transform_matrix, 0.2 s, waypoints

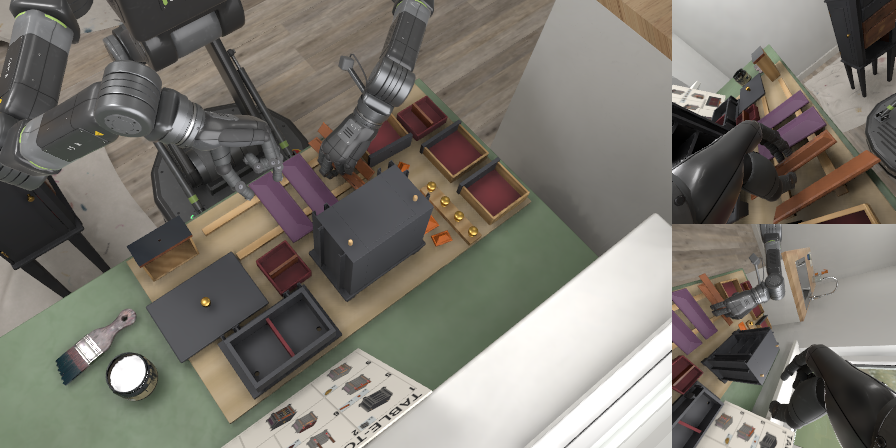R 566 -154 1133, 57 0 -82, -1 100 0, 20, tips 15 22 124, 15 71 126, 6 44 74, -10 40 66, -21 39 60. L 464 65 831, 0 0 -100, -6 100 0, 20, tips 15 -29 124, 24 -64 125, 6 -63 125, -10 -41 58, -21 -39 53. Base. Camera 967 -325 1887, -34 26 -90, 59 81 1
right matrix: -0.818 -0.009 0.575 0.566 -0.010 1.000 0.002 -0.154 -0.575 -0.004 -0.818 1.133; gripper: 0.020; thumb: 0.015 0.022 0.124; index: 0.015 0.071 0.126; middle: 0.006 0.044 0.074; ring: -0.010 0.040 0.066; little: -0.021 0.039 0.060
left matrix: -0.998 -0.056 0.000 0.464 -0.056 0.998 -0.001 0.065 0.000 -0.001 -1.000 0.831; gripper: 0.020; thumb: 0.015 -0.029 0.124; index: 0.024 -0.064 0.125; middle: 0.006 -0.063 0.125; ring: -0.010 -0.041 0.058; little: -0.021 -0.039 0.053
base: 0.000 0.000 0.000

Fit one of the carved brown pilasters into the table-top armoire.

right middle: 0.006 0.043 0.074; ring: -0.010 0.041 0.066; little: -0.021 0.039 0.059
left matrix: -0.998 -0.056 0.021 0.464 -0.056 0.998 -0.001 0.063 -0.021 -0.002 -1.000 0.837; gripper: 0.005; thumb: 0.016 -0.039 0.122; index: 0.023 -0.059 0.124; middle: 0.006 -0.059 0.124; ring: -0.010 -0.040 0.058; little: -0.020 -0.040 0.053
